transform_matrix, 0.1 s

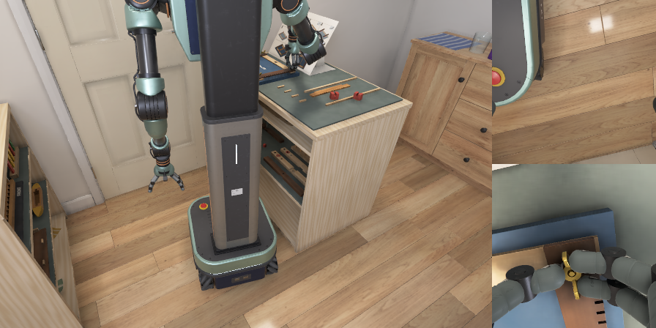R 489 -470 845, 0 0 -100, -99 -12 0, 5, tips 0 -15 129, 12 5 129, -12 10 132. L 80 285 489, 0 6 -100, 3 100 6, 126, tips 0 75 145, 12 -74 147, -12 -74 147. Base. Camera -1035 195 1480, 75 -20 -62, -26 -97 0
right matrix: 0.116 -0.993 -0.002 0.489 -0.993 -0.116 0.000 -0.470 0.000 0.002 -1.000 0.845; gripper: 0.005; thumb: 0.000 -0.015 0.129; index: 0.012 0.005 0.129; middle: -0.012 0.010 0.132
left matrix: -1.000 0.027 -0.005 0.080 0.026 0.998 0.062 0.285 0.006 0.062 -0.998 0.489; gripper: 0.126; thumb: 0.000 0.075 0.145; index: 0.012 -0.074 0.147; middle: -0.012 -0.074 0.147
base: 0.000 0.000 0.000

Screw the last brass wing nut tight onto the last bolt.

right matrix: 0.240 -0.971 0.003 0.490 -0.971 -0.240 -0.002 -0.468 0.002 -0.002 -1.000 0.856; gripper: 0.012; thumb: 0.000 -0.019 0.129; index: 0.012 0.009 0.129; middle: -0.012 0.014 0.132
left matrix: -1.000 0.027 -0.004 0.080 0.026 0.998 0.061 0.286 0.006 0.061 -0.998 0.489
